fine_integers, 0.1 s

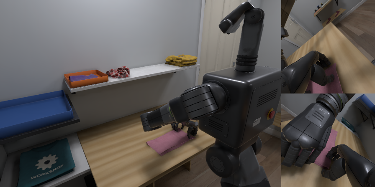R 443 -144 797, -5 7 -100, 1 100 7, 44, tips 15 17 124, 21 76 125, 4 76 125, -13 77 122, -28 78 109. L 331 -155 796, 0 0 -100, -9 100 0, 35, tips 15 -22 125, 21 -71 126, 4 -72 125, -13 -72 122, -27 -74 109. Base. Camera -305 628 1493, 81 -47 -35, -52 -85 -5
44327,-14401,79655,-79,-30928,-1100,4380,1528,1720,12437,2085,7608,12538,435,7592,12490,-1268,7672,12150,-2761,7829,10945,33109,-15457,79606,1358,-31377,17,3470,1498,-2169,12472,2108,-7124,12557,379,-7154,12509,-1269,-7186,12170,-2711,-7352,10938,0,0,0

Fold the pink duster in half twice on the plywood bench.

44264,-14269,79263,-65,-30901,-1217,3728,1528,2420,12337,2085,7208,12538,435,7492,12490,-1268,7072,12150,-2761,7329,10945,33046,-15245,79317,1340,-31357,93,2774,1498,-2869,12372,2108,-6724,12457,379,-6954,12509,-1269,-6486,12170,-2711,-6752,10938,8,15,0
